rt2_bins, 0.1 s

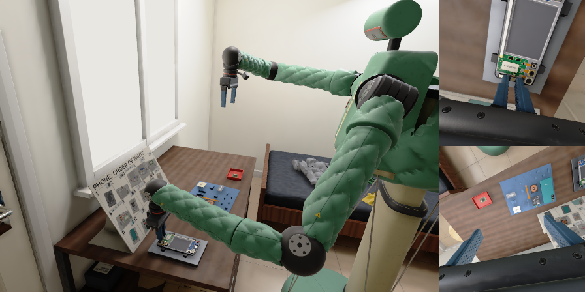R 681 81 504, 0 0 -100, 0 100 0, 110. L 737 552 47, 1 -8 -100, -15 99 -8, 13. Camera 262 1160 720, 36 -86 -36, -91 -41 6

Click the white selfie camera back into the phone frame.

0 128 128 128 128 128 128 0 127 127 128 136 129 128 225
